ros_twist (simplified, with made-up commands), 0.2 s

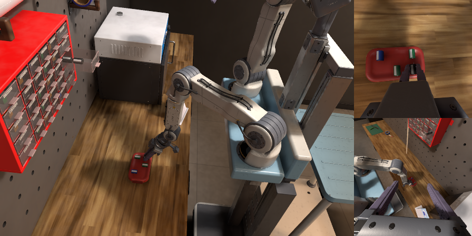R 508 -261 776, 42 54 -73, 79 -61 -1, 80. L 679 -73 44, 46 -11 -88, 0 -99 13, 17. Camera 581 851 1129, -2 -75 -66, -99 -6 10

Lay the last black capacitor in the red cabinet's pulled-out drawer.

right_twist: {linear: {x: 0.000, y: 0.000, z: 0.000}, angular: {x: 0.00, y: 0.00, z: 0.00}}
right_gripper: {position: 0.080}
left_twist: {linear: {x: -0.002, y: 0.003, z: 0.101}, angular: {x: 0.00, y: 0.00, z: -0.02}}
left_gripper: {position: 0.012}
